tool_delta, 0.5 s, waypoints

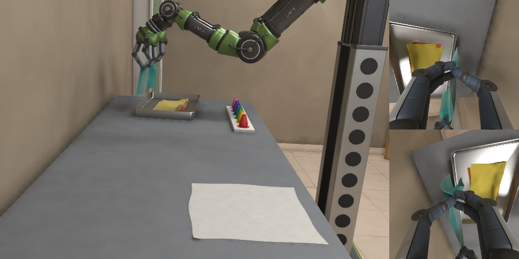R -179 202 1753, -13 99 1, 98 13 -13, 0, tips 0 -5 142, 12 8 145, -12 6 144. L -193 203 1558, -14 99 1, -99 -14 2, 0, tips 0 5 141, 12 -6 143, -12 -7 144. Base. Camera 397, 1 28 96, 100 -5 0

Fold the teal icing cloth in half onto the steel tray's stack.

R499500500500500500500t500521487i500482491m500484492 L501500500500500500500t500481489i500514493m500515493 B502483499
